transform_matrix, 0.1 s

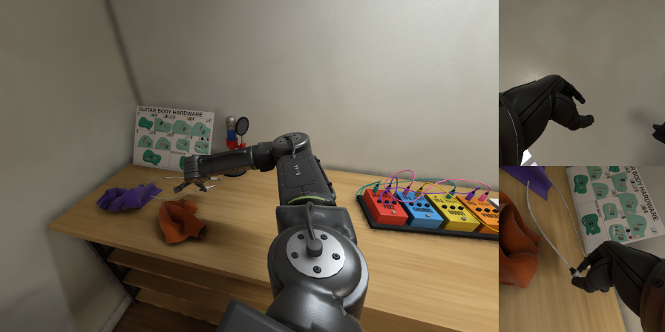R 508 -538 67, -12 -24 -96, 79 -61 5, 3, tips 13 27 104, 14 49 105, 6 38 53, -8 35 47, -18 35 43. L 536 198 210, 76 -7 -64, -64 6 -77, 15, tips 13 -20 104, 13 -59 105, 6 -37 62, -9 -34 55, -18 -33 50. Base. Head -64 34. Camera 91 -81 577, 35 -75 -57, -90 -43 0
right matrix: 0.600 0.790 -0.123 0.508 0.754 -0.610 -0.245 -0.538 -0.269 0.054 -0.962 0.067; gripper: 0.003; thumb: 0.013 0.027 0.104; index: 0.014 0.049 0.105; middle: 0.006 0.038 0.053; ring: -0.008 0.035 0.047; little: -0.018 0.035 0.043
left matrix: -0.098 -0.639 0.763 0.536 -0.995 0.064 -0.074 0.198 -0.002 -0.767 -0.642 0.210; gripper: 0.015; thumb: 0.013 -0.020 0.104; index: 0.013 -0.059 0.105; middle: 0.006 -0.037 0.062; ring: -0.009 -0.034 0.055; little: -0.018 -0.033 0.050
base: 0.000 0.000 0.000
head: -1.125 0.599

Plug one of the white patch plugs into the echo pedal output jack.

right matrix: 0.601 0.789 -0.124 0.508 0.753 -0.612 -0.243 -0.538 -0.268 0.053 -0.962 0.067; gripper: 0.000; thumb: 0.015 0.039 0.101; index: 0.016 0.038 0.101; middle: 0.005 0.038 0.053; ring: -0.008 0.036 0.047; little: -0.018 0.034 0.043
left matrix: -0.098 -0.638 0.764 0.536 -0.995 0.064 -0.074 0.198 -0.002 -0.767 -0.642 0.210; middle: 0.005 -0.036 0.062; little: -0.018 -0.033 0.049
